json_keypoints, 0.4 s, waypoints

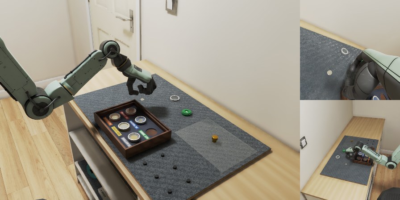R 635 -129 71, 2 -2 -100, 77 -64 3, 13, tips 22 33 129, 24 78 130, 8 53 90, -14 48 80. Base. Camera -33 -903 674, 58 62 -52, 74 -67 1
{"arm": {"points": [632.7, -126.7, 190.9, 621.8, -118.7, 70.5, 647.5, -139.8, 71.3], "thumb": [22.5, 32.8, 128.6], "index": [23.7, 77.5, 130.3], "middle": [8.2, 52.7, 89.6], "ring": [-13.5, 48.3, 79.7]}, "base": [0.0, 0.0, 0.000]}

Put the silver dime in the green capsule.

{"arm": {"points": [668.4, -88.1, 160.2, 658.9, -82.4, 39.7, 685.6, -98.2, 40.8], "thumb": [22.1, 33.9, 128.1], "index": [23.6, 76.3, 129.8], "middle": [7.2, 52.7, 89.6], "ring": [-12.5, 48.3, 79.6]}, "base": [0.2, 0.0, 0.000]}
